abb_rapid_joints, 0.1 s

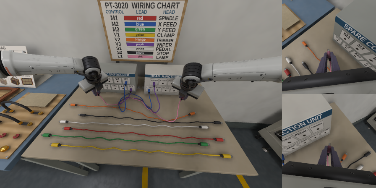R joints 108 34 -119 102 -109 74 -70, 561 -227 79, 41 -26 -87, -61 -79 -5, 14. L joints 107 40 -119 97 -108 77 -68, 568 306 79, 33 34 -88, 79 -62 6, 14. Torso joints 353. Base. Head 3 44. Camera 152 5 486, 72 4 -69, 5 -100 0
T_ROB_R: MoveAbsJ [108.0,34.3,-119.2,102.5,-109.1,73.5,-69.5], vmax, fine, tool0;
T_ROB_R: g_MoveTo 14.2;
T_ROB_L: MoveAbsJ [107.2,40.3,-119.4,97.0,-107.6,76.6,-67.5], vmax, fine, tool0;
T_ROB_L: g_MoveTo 14.1;
Set_torso [352.9];
Set_base [0.0,0.0,0.0];
Set_head [3.1,44.0];

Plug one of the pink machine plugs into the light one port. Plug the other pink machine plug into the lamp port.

T_ROB_R: MoveAbsJ [108.5,32.8,-119.1,102.5,-109.0,70.0,-73.4], vmax, fine, tool0;
T_ROB_R: g_MoveTo 0.0;
T_ROB_L: MoveAbsJ [107.5,40.3,-118.6,99.3,-108.8,73.4,-72.5], vmax, fine, tool0;
T_ROB_L: g_MoveTo 0.5;
Set_torso [353.9];
Set_base [0.1,0.0,0.0];
